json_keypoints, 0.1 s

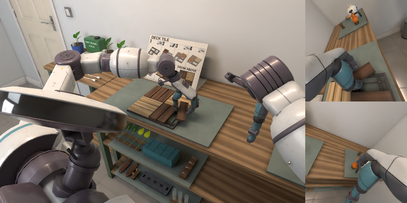R 644 -264 276, 0 0 -100, 97 -26 0, 119, tips 21 -14 152, 30 130 154, 6 130 155. L 768 150 75, -3 14 -99, -47 87 14, 40, tips 21 -27 153, 30 -87 155, 6 -87 155. Base. Camera 56 -382 753, 56 59 -57, 70 -72 -6
{"right": {"points": [644.0, -264.5, 396.5, 577.2, -246.3, 276.3, 711.3, -282.6, 276.6], "thumb": [21.3, -13.6, 151.9], "index": [29.9, 129.6, 153.6], "middle": [5.7, 130.3, 154.5]}, "left": {"points": [771.2, 133.5, 194.1, 753.8, 176.4, 79.4, 782.0, 124.4, 71.2], "thumb": [21.0, -26.6, 153.3], "index": [30.1, -86.7, 154.5], "middle": [5.6, -86.7, 154.6]}, "base": [0.0, 0.0, 0.000]}

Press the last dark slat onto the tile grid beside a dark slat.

{"right": {"points": [644.3, -264.5, 396.5, 577.4, -246.3, 276.4, 711.6, -282.7, 276.7], "thumb": [21.2, -13.5, 151.9], "index": [30.0, 129.5, 153.6], "middle": [5.7, 130.2, 154.5]}, "left": {"points": [757.8, 142.9, 193.4, 746.2, 182.5, 78.5, 760.4, 140.6, 71.4], "thumb": [21.8, -37.8, 151.1], "index": [29.9, -80.0, 153.2], "middle": [5.7, -83.2, 153.1]}, "base": [0.1, 0.0, 0.000]}
